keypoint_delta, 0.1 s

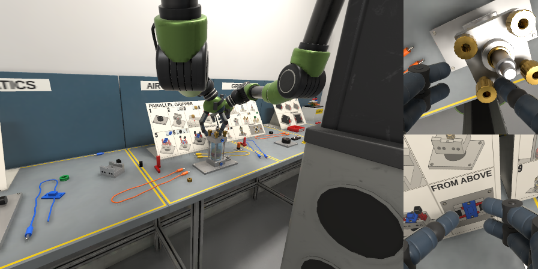R 96 216 1013, -26 75 61, 92 0 39, 23, tips 0 -20 146, 12 19 147, -12 20 147. L 54 215 755, 0 100 0, 100 0 10, 42, tips 0 32 146, 12 -28 147, -12 -28 147. Base. Camera 388, 1 29 96, 100 -3 0

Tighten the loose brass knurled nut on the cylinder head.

R500499499496501498504501502t500500500i500500500m500500500 L495500485487501499513500502t500497500i500500500m500500500 B500500500
